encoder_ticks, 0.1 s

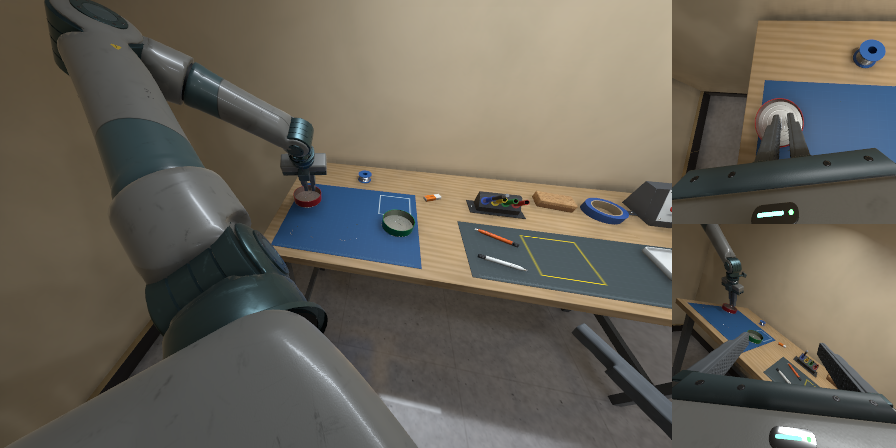R joints 28 23 -6 143 -103 69 -26, 476 -40 244, 36 93 -7, 87 -31 38, 128. L joints 19 116 -45 127 63 -55 97, 385 667 59, 27 40 -88, 84 -54 1, 14. Torso joints 587. Camera 98 70 514, 40 60 -70, 83 -55 0
2362,2307,1975,3675,870,2836,1755,128,2265,3370,1539,3496,2766,1419,3156,14,587

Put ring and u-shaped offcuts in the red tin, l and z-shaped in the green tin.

2362,2307,1975,3673,870,2836,1755,128,2270,3357,1482,3498,2705,1449,3168,14,587
